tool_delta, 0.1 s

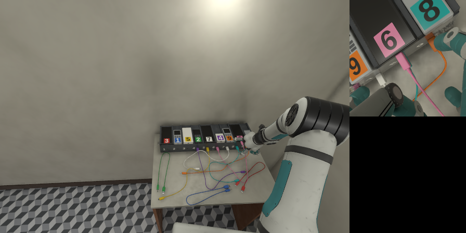R 432 802 601, -4 88 47, 3 47 -88, 81, tips 0 28 100, 57 -18 146, 35 48 144, -35 48 144, -58 -19 146. Base. Camera 922, 0 69 73, 100 0 0

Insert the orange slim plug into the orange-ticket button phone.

R500498467500500500511t500500500i512496500m505507502r495507502l489497501 B500500500
